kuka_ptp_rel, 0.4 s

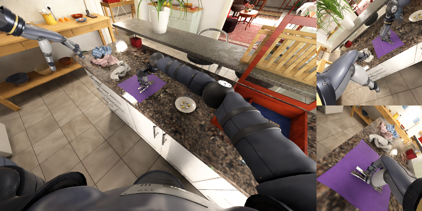R joints 80 -7 -82 44 83 -53 -10, 647 156 25, 0 0 -100, 53 85 0, 5, tips 15 35 124, 21 55 126, 4 56 125, -13 50 121, -28 52 109. L joints 76 75 -41 94 97 -89 -12, 500 420 254, 0 0 -100, -85 52 0, 96, tips 15 12 123, 21 -106 124, 4 -106 125, -13 -107 122, -28 -104 102. Torso joints 689. Base. Head 6 52. Camera 125 8 484, 62 6 -78, 10 -100 0

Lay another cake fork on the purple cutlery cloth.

R: PTP_REL {A1 0.00, A2 0.03, A3 -0.01, A4 0.06, A5 -0.01, A6 0.00, A7 0.03}
R: GRIP(9.2)
R: SET_thumb({thumb_x 0.0, thumb_y -14.7, thumb_z 4.3})
R: SET_index({index_x 1.0, index_y 12.0, index_z 3.9})
R: SET_middle({middle_x -0.3, middle_y 6.8, middle_z 1.8})
R: SET_ring({ring_x -0.5, ring_y 4.2, ring_z 0.9})
R: SET_little({little_x -0.1, little_y 3.0, little_z 0.0})
